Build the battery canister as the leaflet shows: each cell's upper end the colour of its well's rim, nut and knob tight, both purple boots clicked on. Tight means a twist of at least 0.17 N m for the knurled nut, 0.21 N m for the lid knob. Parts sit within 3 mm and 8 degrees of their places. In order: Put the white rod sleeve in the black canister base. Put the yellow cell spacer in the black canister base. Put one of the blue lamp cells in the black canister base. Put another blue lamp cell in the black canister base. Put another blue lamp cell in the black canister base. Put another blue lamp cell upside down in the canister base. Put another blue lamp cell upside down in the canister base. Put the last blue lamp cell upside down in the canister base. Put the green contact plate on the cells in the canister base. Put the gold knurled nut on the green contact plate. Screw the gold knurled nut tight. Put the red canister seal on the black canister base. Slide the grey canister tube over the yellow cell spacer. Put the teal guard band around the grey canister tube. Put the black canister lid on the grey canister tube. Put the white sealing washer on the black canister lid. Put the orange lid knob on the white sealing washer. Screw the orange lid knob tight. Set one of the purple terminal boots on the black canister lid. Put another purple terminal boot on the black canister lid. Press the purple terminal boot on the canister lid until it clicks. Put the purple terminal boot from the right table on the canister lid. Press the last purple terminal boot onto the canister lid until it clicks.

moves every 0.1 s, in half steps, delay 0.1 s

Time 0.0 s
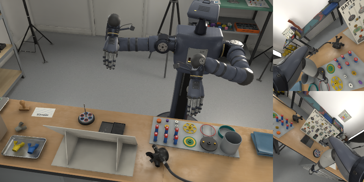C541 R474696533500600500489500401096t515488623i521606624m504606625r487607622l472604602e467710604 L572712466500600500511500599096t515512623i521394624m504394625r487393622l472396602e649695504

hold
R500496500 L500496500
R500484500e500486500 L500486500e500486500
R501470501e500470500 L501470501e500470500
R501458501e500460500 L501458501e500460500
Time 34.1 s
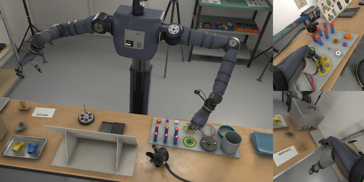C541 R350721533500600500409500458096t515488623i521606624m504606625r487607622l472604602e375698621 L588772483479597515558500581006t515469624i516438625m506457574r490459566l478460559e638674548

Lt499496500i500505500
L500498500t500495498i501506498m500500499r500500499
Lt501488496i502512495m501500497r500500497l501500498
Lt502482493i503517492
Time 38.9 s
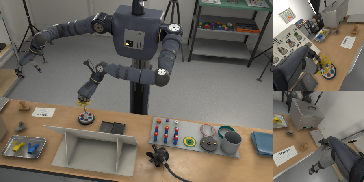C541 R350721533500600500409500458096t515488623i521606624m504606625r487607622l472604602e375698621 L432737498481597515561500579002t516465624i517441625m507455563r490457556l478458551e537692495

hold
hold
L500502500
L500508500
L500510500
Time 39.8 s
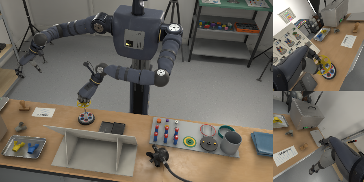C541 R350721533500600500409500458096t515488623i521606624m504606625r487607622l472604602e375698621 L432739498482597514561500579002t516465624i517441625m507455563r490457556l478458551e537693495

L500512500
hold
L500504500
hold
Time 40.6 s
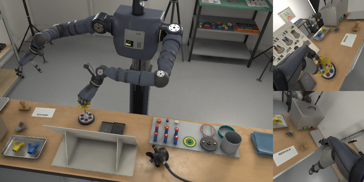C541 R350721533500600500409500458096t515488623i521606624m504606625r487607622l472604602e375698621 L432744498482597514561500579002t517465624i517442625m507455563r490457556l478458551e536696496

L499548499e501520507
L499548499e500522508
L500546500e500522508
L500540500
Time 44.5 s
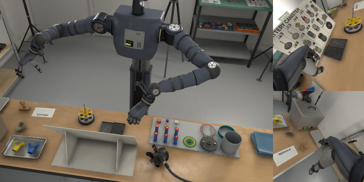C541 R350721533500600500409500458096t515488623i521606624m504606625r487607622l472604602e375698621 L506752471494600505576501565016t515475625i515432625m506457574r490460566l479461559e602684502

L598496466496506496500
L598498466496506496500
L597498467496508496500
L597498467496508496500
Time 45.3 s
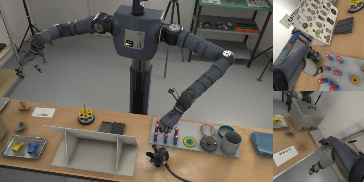C541 R350721533500600500409500458096t515488623i521606624m504606625r487607622l472604602e375698621 L547751457499600500582501557016t515475625i515432625m506457574r490460566l479461559e623678520

L509500498e501494501
Le499498499
hold
hold
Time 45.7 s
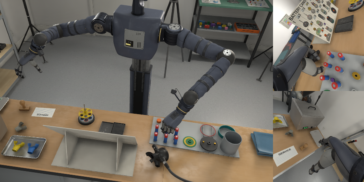C541 R350721533500600500409500458096t515488623i521606624m504606625r487607622l472604602e375698621 L549751456499600500582501557016t515475625i515432625m506457574r490460566l479461559e624677521

L499520501
L497540503
L498544504
L500538503t500495500i500503500
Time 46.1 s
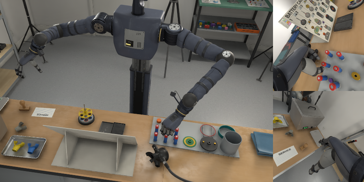C541 R350721533500600500409500458096t515488623i521606624m504606625r487607622l472604602e375698621 L548756457500600500583500557016t515475625i515432625m506457574r490460566l479461559e623679520

L501526501500500497500t500494500i500504500
L500512500t500494500i500504500
L500504500500500500500t500495500i500504500
Lt500495500i500504500
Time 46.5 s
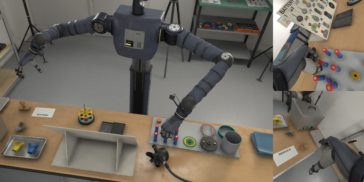C541 R350721533500600500409500458096t515488623i521606624m504606625r487607622l472604602e375698621 L548761457501600500583500556008t515469625i516435625m506457574r490460566l479461559e622680519

Lt500495500i500505500
Lt500497499i500503499
Lt500492497i501508497m500500498r500499498l500500499
Lt501487495i502513495m500500497r500500497l500500497
Lt501485494i502514495l501500497
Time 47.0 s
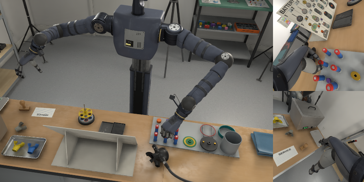C541 R350721533500600500409500458096t515488623i521606624m504606625r487607622l472604602e375698621 L548761457500600500582500557005t515467625i516438625m506457574r490460566l479461559e622681519

Lt501485495m500500497r500500497
L500494500t501485495i502514495m500500497r500500497l501499498
L500474500i502515495m500500497l500500498
L499448501t502484495m500500497r500500497l500500498
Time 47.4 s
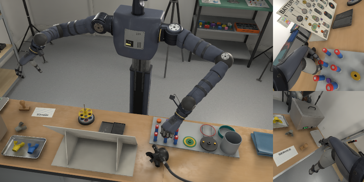C541 R350721533500600500409500458096t515488623i521606624m504606625r487607622l472604602e375698621 L548761457500600500583500557003t515466624i515438625m506456570r490460562l479460556e622680519

L488424505m500500497l500500498
L474414507m500500497r500499497l500499498e504472502
L447434515m500500497l500499498e488478484
L421462523e475488469
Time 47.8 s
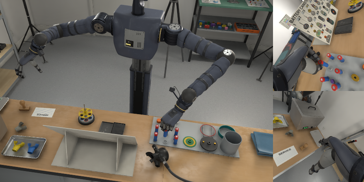C541 R350721533500600500409500458096t515488623i521606624m504606625r487607622l472604602e375698621 L546746458500600500582500557003t515466624i515438625m506456566r490460559l479460553e624676520

L407486525m500499498r500499498l500499498e460494455
L402500526
L402504529
L402506531i503516495m500500499r500498499
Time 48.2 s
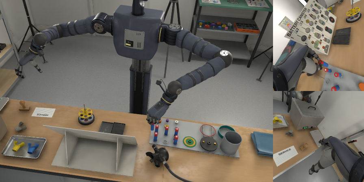C541 R350721533500600500409500458096t515488623i521606624m504606625r487607622l472604602e375698621 L526741463500600500582500557004t515466624i515438625m506455564r490459556l478459551e616674512

L403504530
L402504529
L402504529e426510456
L402504529e417508459
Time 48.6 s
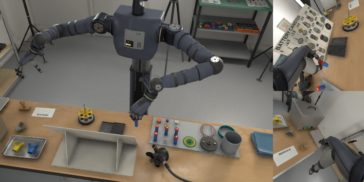C541 R350721533500600500409500458096t515488623i521606624m504606625r487607622l472604602e375698621 L505742470501600500582500557004t515466624i516438625m506455563r490457556l478459551e601678501

L404504527e417510464
L404504527e414514470
L403504530e411514475
L403504530e408514481
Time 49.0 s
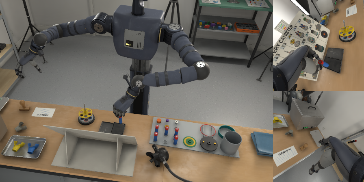C541 R350721533500600500409500458096t515488623i521606624m504606625r487607622l472604602e375698621 L483743476501600500582500557004t515466624i516438625m506455563r490457556l478459551e582680493

L404504527e406516488
L404504527e405514493
L402504529e405508499
L403504530e403510506
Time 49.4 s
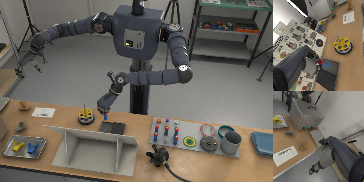C541 R350721533500600500409500458096t515488623i521606624m504606625r487607622l472604602e375698621 L461744483501600500582499557004t515466624i516438625m506455563r490457556l478459551e561683490

L405504529e409510512
L411504526499498501500e408508518
L428502521
L450502516
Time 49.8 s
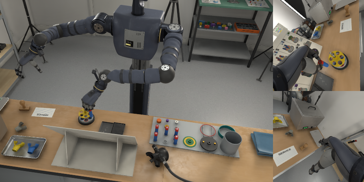C541 R350721533500600500409500458096t515488623i521606624m504606625r487607622l472604602e375698621 L440745489501600500582499557004t515466624i516438625m506455563r490457556l478459551e539685493

L477500507
hold
hold
hold
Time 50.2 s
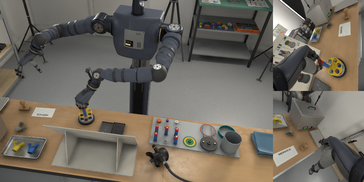C541 R350721533500600500409500458096t515488623i521606624m504606625r487607622l472604602e375698621 L433746491500600500582500557004t515466624i516438625m506455563r490457556l478459551e533686495

hold
L499500501
hold
hold
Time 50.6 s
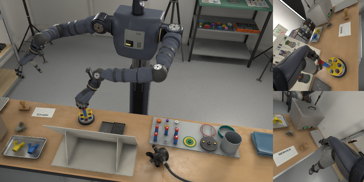C541 R350721533500600500409500458096t515488623i521606624m504606625r487607622l472604602e375698621 L433746491500600500582500557004t515466624i516438625m506455563r490457556l478459551e533686495

hold
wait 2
L501500499t503484494
hold
hold
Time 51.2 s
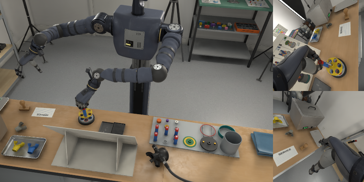C541 R350721533500600500409500458096t515488623i521606624m504606625r487607622l472604602e375698621 L433746491500600500582500557004t515466624i516438625m506455563r490457556l478459551e533686495

L501498501
hold
L503500500501500501500
L504504502500500503500
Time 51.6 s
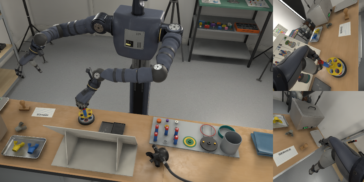C541 R350721533500600500409500458096t515488623i521606624m504606625r487607622l472604602e375698621 L433746491500600500582500557004t516465624i516438625m506455563r490457556l478459551e533686495

L505508503500500506500
L507510502
L506510500500500503500
L503510503
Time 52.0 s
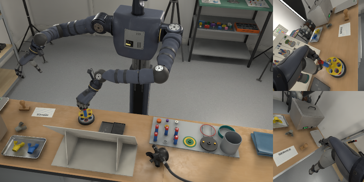C541 R350721533500600500409500458096t515488623i521606624m504606625r487607622l472604602e375698621 L434747491497600500582502557004t516465624i516438625m506455563r490457556l478459551e535687494

L501510501
L500510500
L500510500
L500512500t502485495i502516494
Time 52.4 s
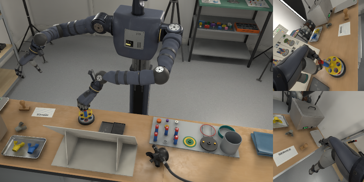C541 R350721533500600500409500458096t515488623i521606624m504606625r487607622l472604602e375698621 L434749491496600500582503557003t516465624i516438625m506455563r490457556l478459551e536689495

L500500500
L501498501
hold
hold
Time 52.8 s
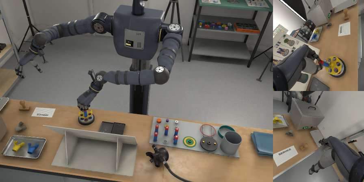C541 R350721533500600500409500458096t515488623i521606624m504606625r487607622l472604602e375698621 L434749491496600500582503557003t516465624i516438625m506455563r490457556l478459551e536689495

hold
hold
L500492500
L500482500
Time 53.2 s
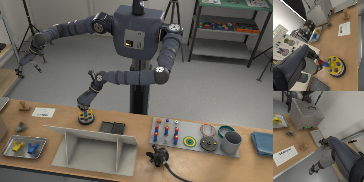C541 R350721533500600500409500458096t515488623i521606624m504606625r487607622l472604602e375698621 L434749491496600500582503557004t517466624i516438625m506455563r490457556l478459551e536689495

hold
hold
L501498501
hold
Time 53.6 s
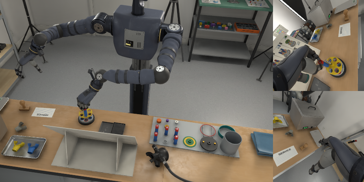C541 R350721533500600500409500458096t515488623i521606624m504606625r487607622l472604602e375698621 L434747492496600500582503557004t517466624i516438625m506455563r490457556l478459551e536688494

Lt500485495
hold
hold
L500502500499500501500
L500506500494500503500
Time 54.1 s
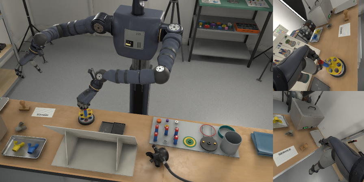C541 R350721533500600500409500458096t515488623i521606624m504606625r487607622l472604602e375698621 L434747492496600500582503557004t516466624i516438625m506455563r490457556l478459551e536688494

L500508500494500503500
L499510501
L500512503
L501512501
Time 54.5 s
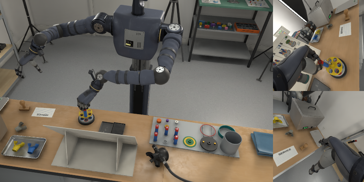C541 R350721533500600500409500458096t515488623i521606624m504606625r487607622l472604602e375698621 L434748491495600497582506557004t516466624i516438625m506455563r490457556l478459551e536689495

L501510499
L500510500
L500510500
L500510500
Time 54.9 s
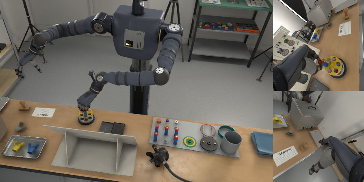C541 R350721533500600500409500458096t515488623i521606624m504606625r487607622l472604602e375698621 L434751491495600497582506557004t516466624i516438625m506455563r490457556l478459551e536691495

L500510500
L500510500
L500510500
L500510500
